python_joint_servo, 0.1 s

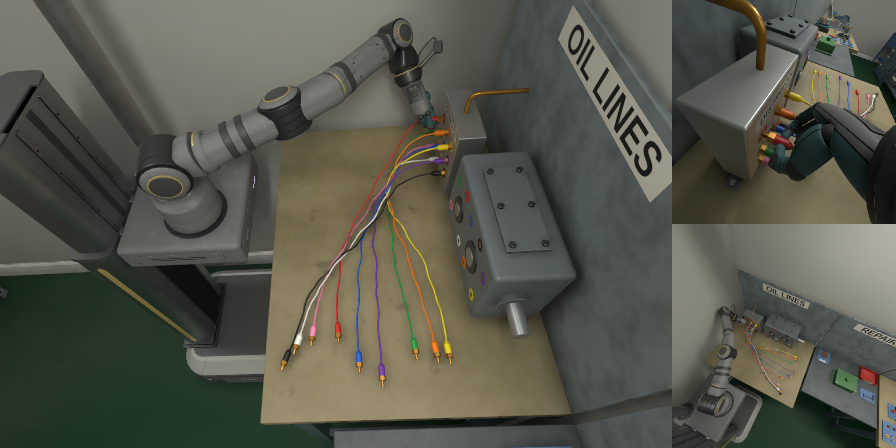R joints -10 77 74 39 72 -99 -31, 635 197 133, 48 9 -87, -6 -99 -13, 2, tips 15 28 90, 15 48 92, 5 38 53. Torso joints 570. Base. Camera 431 -516 810, -5 54 -84, 100 -1 -7
arm.servo_j([-0.180, 1.344, 1.291, 0.680, 1.262, -1.724, -0.540])
arm.gripper.move(0.002)
arm.move_thumb(0.015, 0.028, 0.090)
arm.move_index(0.015, 0.048, 0.092)
arm.move_middle(0.005, 0.038, 0.053)
torso.move(0.570)
base.move(0.000, 0.000, 0.000)

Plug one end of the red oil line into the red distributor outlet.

arm.servo_j([-0.169, 1.342, 1.285, 0.708, 1.249, -1.707, -0.520])
arm.gripper.move(0.000)
arm.move_thumb(0.018, 0.045, 0.081)
arm.move_index(0.019, 0.032, 0.081)
arm.move_middle(0.005, 0.037, 0.053)
